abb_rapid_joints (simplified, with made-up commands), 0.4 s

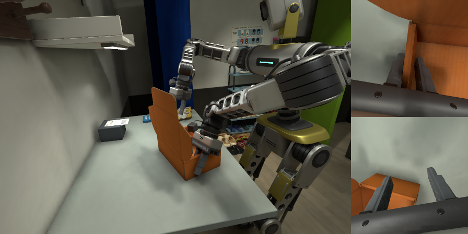R joints 111 43 -118 116 -97 66 -52, 443 -165 125, 26 1 -96, -79 -57 -22, 60. L joints 92 29 -119 111 50 -77 102, 461 142 29, 47 22 -85, 17 -97 -16, 20. Torso joints 427. Base. Camera 618 599 412, -20 -91 -36, -97 24 -7
T_ROB_R: MoveAbsJ [111.1,43.0,-118.2,115.7,-96.6,65.9,-52.0], v10, fine, tool0;
T_ROB_R: g_MoveTo 59.9;
T_ROB_L: MoveAbsJ [91.6,28.7,-118.8,111.1,50.5,-76.7,102.3], v10, fine, tool0;
T_ROB_L: g_MoveTo 20.2;
Set_torso [426.5];
Set_base [0.0,0.0,0.0];

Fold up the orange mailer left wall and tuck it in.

T_ROB_R: MoveAbsJ [114.1,58.1,-120.5,118.6,-92.4,69.3,-20.3], v300, fine, tool0;
T_ROB_R: g_MoveTo 79.9;
T_ROB_L: MoveAbsJ [89.1,27.1,-120.5,108.5,48.5,-75.6,103.0], v50, fine, tool0;
T_ROB_L: g_MoveTo 17.7;
Set_torso [422.8];
Set_base [0.0,-0.1,0.0];
